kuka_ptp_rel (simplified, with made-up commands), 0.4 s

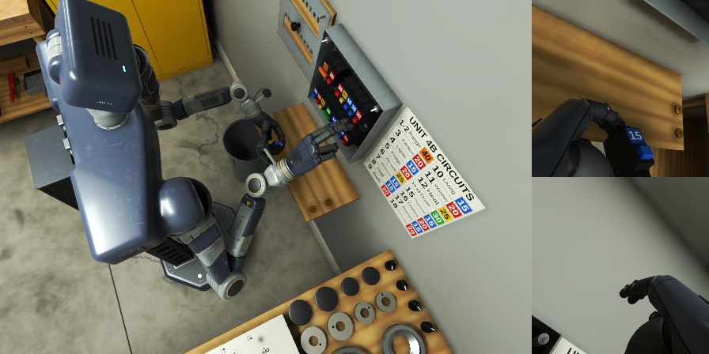R joints 77 26 -97 129 -78 -37 82, 489 -195 1350, 99 -13 -2, 2 2 100, 96, tips 15 -13 123, 23 106 124, 6 107 125, -10 40 66, -22 39 60. L joints 57 17 -69 96 55 -71 55, 443 26 989, -22 -90 -37, -79 -5 61, 69, tips 15 -6 125, 24 -90 125, 6 -90 125, -10 -43 56, -22 -42 51. Torso joints 716. Base. Camera 141 -443 1989, 20 34 -92, 90 -44 3

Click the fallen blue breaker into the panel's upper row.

R: PTP_REL {A1 -0.28, A2 0.00, A3 0.28, A4 -0.07, A5 0.14, A6 0.01, A7 -0.13}
L: PTP_REL {A1 12.17, A2 1.26, A3 -12.00, A4 -2.59, A5 10.50, A6 16.20, A7 -26.60}
L: GRIP(54.5)
L: SET_thumb({thumb_x 1.2, thumb_y -0.6, thumb_z -0.2})
